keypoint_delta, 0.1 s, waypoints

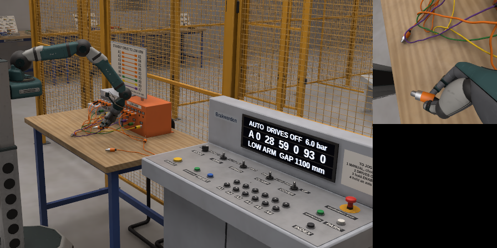R -481 866 2871, -57 53 -63, -5 74 67, 5, tips 16 32 124, 15 61 125, 6 44 66. Base. Camera 1824, 0 28 96, 100 -2 0

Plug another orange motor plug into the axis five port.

R514485514459515558478510542t503525490i505475489m500500498 B500500500
